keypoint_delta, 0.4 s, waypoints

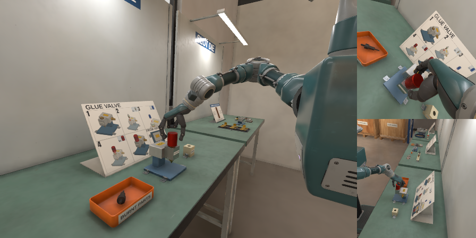R -15 185 618, 1 100 1, -97 0 26, 52, tips 15 13 125, 23 80 126, 6 80 125, -10 40 66, -21 39 60. Base. Camera 339, 1 18 98, 100 -5 0

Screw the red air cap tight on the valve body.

R499499501502500542497499454t500500500i500500500m500500500r500500499l499500499 B500500500
